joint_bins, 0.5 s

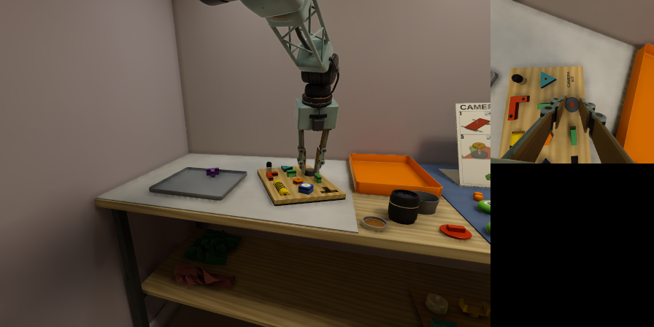R joints 11 74 36 9 54 -29, 1204 -176 55, 29 7 -95, 25 -97 1, 36. Torso joints 144. Base. Camera 323 -232 327, 91 31 -29, 32 -95 -4

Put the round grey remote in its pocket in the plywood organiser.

128 129 129 128 127 128 45 128 128 128 128
